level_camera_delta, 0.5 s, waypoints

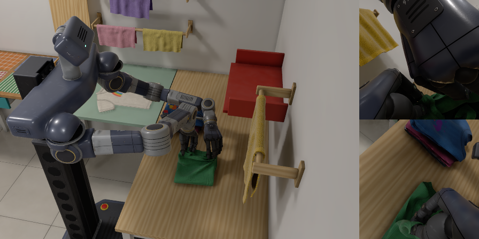R 15 1088 1068, -10 89 -45, 19 46 87, 0, tips 15 37 126, 22 52 126, 7 51 127, -13 47 122, -28 49 109. L 132 1090 1047, 3 84 -54, -5 54 84, 0, tips 14 -39 125, 21 -54 127, 1 -52 127, -12 -47 122, -28 -49 110. Base. Camera 1982, 0 64 77, 100 0 0

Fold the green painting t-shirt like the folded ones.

R507531537499500500500t504538481i498481491m497488493r500500500l500500500 L507530536501500500500t505463481i498524489m504512494r500499500
